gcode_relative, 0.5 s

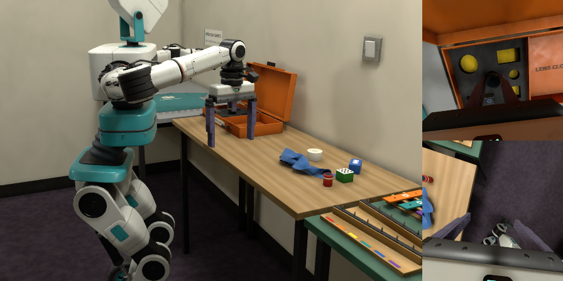R 400 -361 189, 0 0 -100, -87 -50 0, 128. L 467 580 60, 0 0 -100, 37 -93 0, 39. Base. Camera 314 -1599 576, 2 95 -30, 100 -2 -1

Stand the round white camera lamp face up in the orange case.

T2 G91 G1 X0.0 Y0.0 Z6.0 A0.0 B0.0 C0.0 S54.1
